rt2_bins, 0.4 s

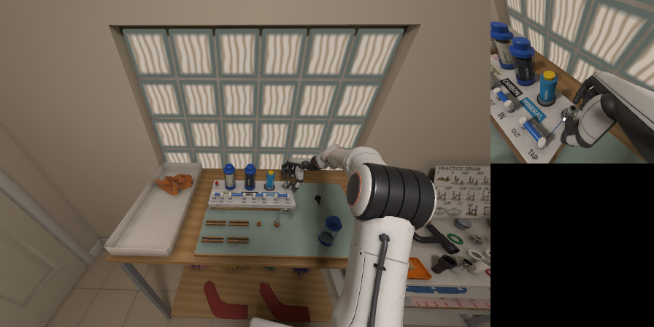R 738 88 85, -12 28 -95, 87 49 4, 26, tips 23 34 155, 23 99 157, 9 62 105, -14 58 91, -31 56 83. Base. Camera 29 173 697, 80 16 -58, 19 -98 0

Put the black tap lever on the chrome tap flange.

0 129 128 163 128 128 128 207 128 128 128 128 128 128 128 128 128 128 127 130 128 128 129 128 128 128
